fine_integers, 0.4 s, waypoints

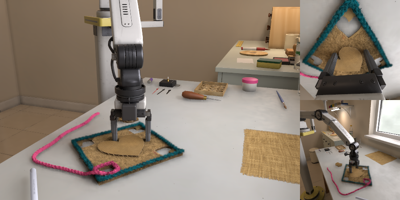R 686 -150 769, 0 0 -100, 44 90 0, 68. Camera 1305 -380 1068, -87 39 -30, 41 91 0
68579,-15032,76878,-7110,-30595,7,6774

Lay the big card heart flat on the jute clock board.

67477,-14776,83082,-7117,-30594,16,6774
